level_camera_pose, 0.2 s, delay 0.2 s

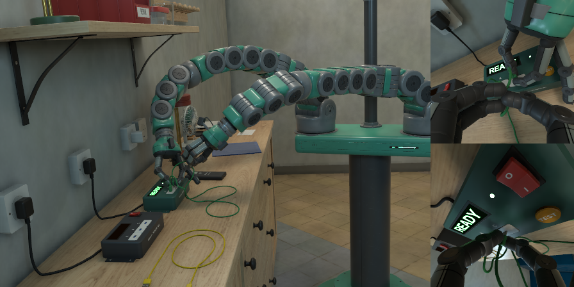R -166 423 1373, 14 80 -58, 84 22 49, 42, tips 0 -7 142, 12 96 134, -12 7 146. L -112 361 1351, -78 62 -7, 29 47 84, 0, tips 0 8 130, 12 -3 130, -12 -2 132. Camera 1279, -2 22 98, 100 8 0
R459606593514580442584522549042t500500500i500500500m500500500 L472590588422562493529547584000t500500500i500500500m500500500

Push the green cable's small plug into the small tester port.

R459606593505580441590522538027t500503499m500496496 Lt500497498i500501500m500504498
